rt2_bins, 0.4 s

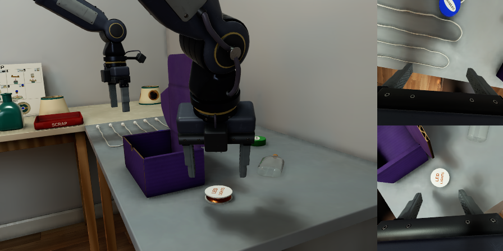R 519 -229 79, 23 33 -91, 81 -58 0, 74. L 522 302 123, 0 0 -100, 0 -100 0, 110. Base. Camera 245 -622 266, 48 85 -22, 86 -50 -4

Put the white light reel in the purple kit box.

0 127 127 128 128 128 128 83 127 127 129 128 128 128 0 137 143 124
